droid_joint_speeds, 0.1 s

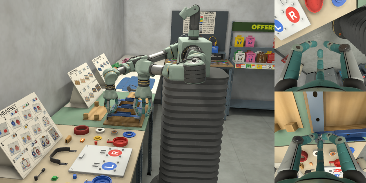R joints 71 -5 -84 58 -143 104 70, 536 85 67, 0 0 -100, -77 64 0, 13, tips 0 -16 147, 10 6 146, -13 8 146. L joints 106 87 -111 131 -125 103 -78, 315 411 187, 0 0 -100, 0 -100 0, 21, tips 0 19 146, 16 -9 147, -16 -9 147. Torso joints 434. Base. Camera 276 1729 702, 5 -96 -29, -100 -6 1

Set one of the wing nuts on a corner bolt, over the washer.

[-0.06, -0.02, 0.11, -0.03, -0.15, 0.08, 1.97, 1.00, 0.000, 0.000, 0.000, 0.000, 0.000, 0.000, 0.000, 0.000, 0.000, -0.01, 0.00, 0.00, 0.00, 0.00, -0.01, 0.00, 0.85, 0.000, 0.000, 0.000, 0.000, 0.000, 0.000, 0.000, 0.000, 0.000, 0.003, 0.000, 0.000, 0.00]
